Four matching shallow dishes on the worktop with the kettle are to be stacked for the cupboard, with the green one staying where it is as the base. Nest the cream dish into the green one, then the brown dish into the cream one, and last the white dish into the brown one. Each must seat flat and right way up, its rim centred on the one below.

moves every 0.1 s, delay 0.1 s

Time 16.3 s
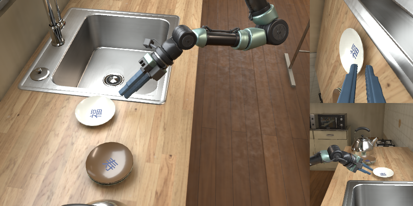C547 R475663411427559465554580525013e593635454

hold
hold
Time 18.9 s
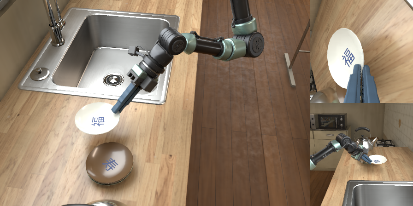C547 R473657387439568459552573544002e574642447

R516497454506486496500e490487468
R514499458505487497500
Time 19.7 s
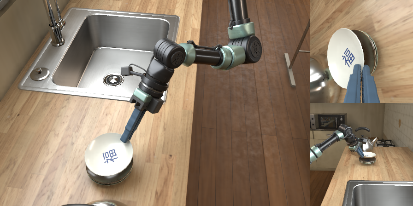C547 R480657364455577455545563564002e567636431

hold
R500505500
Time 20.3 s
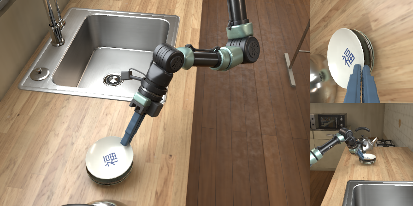C547 R480662364456577455545563564002e567637434

R500506500499501500518
R500504499
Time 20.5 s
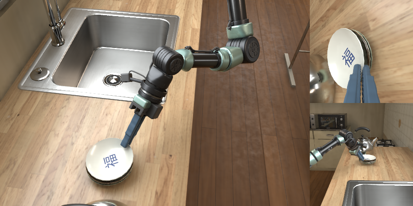C547 R480663364456577454545563563002e567638434

hold
hold
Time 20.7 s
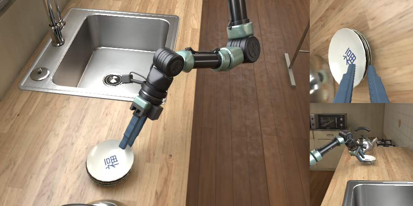C547 R480664364455577455545563563020e567638435

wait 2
R503495503
R505491505500501500500
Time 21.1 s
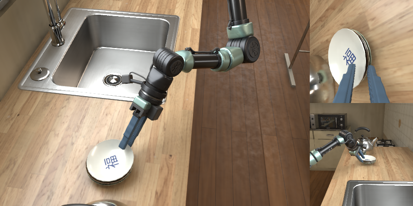C547 R480664364455577455545563563020e567638435

R504492500500503500500
R502495494500503500500
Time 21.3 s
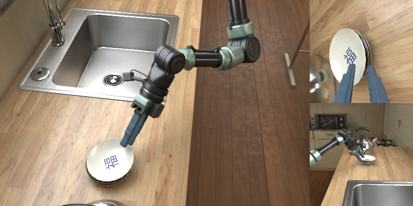C547 R481662365455577455546563562020e568638435

R499499493500503500500
R497503495
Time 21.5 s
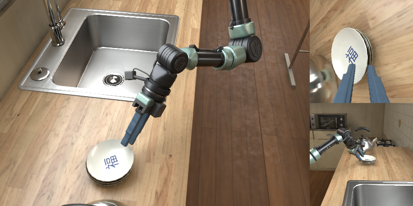C547 R481661364454577456547563561020e569637434

R496504497
R497503498
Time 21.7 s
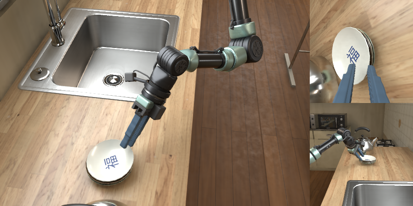C547 R481661363453577457548563561020e568636433

hold
hold
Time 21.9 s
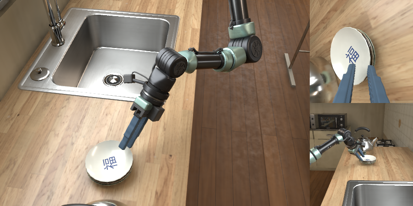C547 R480662362453577457548563561020e568636433

hold
R504493504
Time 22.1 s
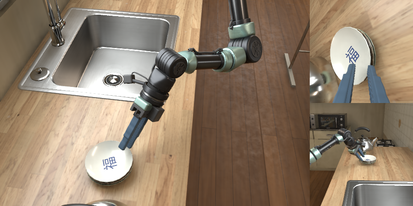C547 R480662362453577457548563561020e568636433

R508485508499499501540
R515477515495499502540e511507517
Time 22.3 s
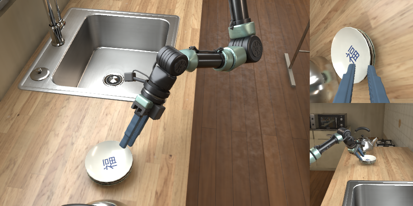C547 R481660363453577456548564560020e568636433

R520472522492498503540e513512529
R523471526490498504539e511517540
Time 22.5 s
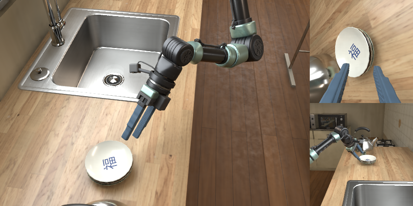C547 R485654367452574452546567558048e570638436

R522474526489498504500e510516544
R517480521491498503500e511509535
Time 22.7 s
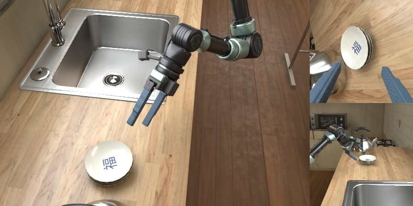C547 R490648373450568446543573553077e573641445

R511487514494498503500
R505495507497499501500
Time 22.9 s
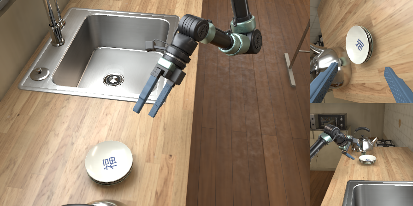C547 R493644377450563441540578549080e575644453

hold
R500501501500500500500
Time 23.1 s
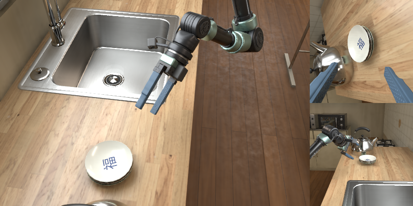C547 R494643378450562439539579547080e577644456

hold
hold
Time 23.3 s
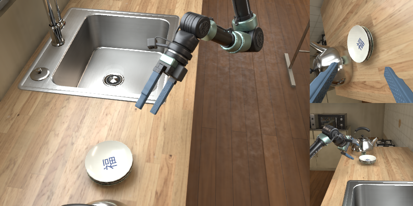C547 R494644379450562439539579547080e577644456

hold
hold
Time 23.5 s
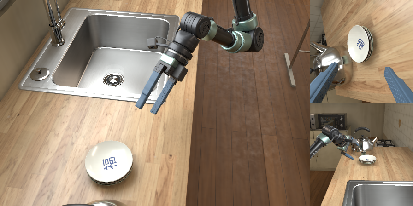C547 R494644379450561439539579547080e578644456

hold
hold
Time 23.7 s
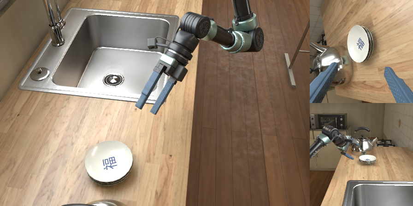C547 R494644379450562439539579548080e578644456

hold
hold
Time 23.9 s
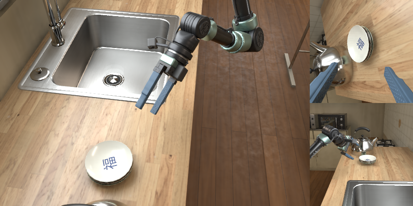C547 R494644379450562439539579548080e578644456

hold
hold
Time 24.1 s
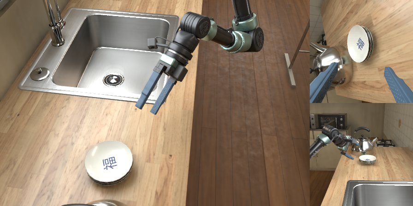C547 R494644379450562439539579548080e578644456

done
